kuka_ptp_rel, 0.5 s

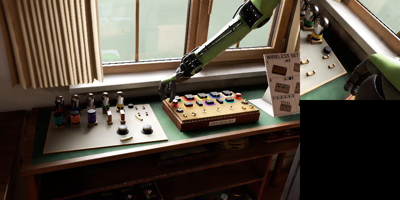R joints -28 45 68 -31 91, 221 -599 79, 2 -2 -100, 42 -91 3, 24, tips 17 30 123, 24 68 125, 7 68 125, -10 40 66. Torso joints 936. Base. Camera 652 376 569, -30 -85 -43, -95 32 3

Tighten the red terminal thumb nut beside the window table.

PTP_REL {A1 -1.51, A2 0.42, A3 0.25, A4 0.84, A5 1.13}
GRIP(35.2)
SET_thumb({thumb_x -3.2, thumb_y -3.9, thumb_z 0.1})
SET_base({forward 0.1, left 0.0, turn_left 0.05})
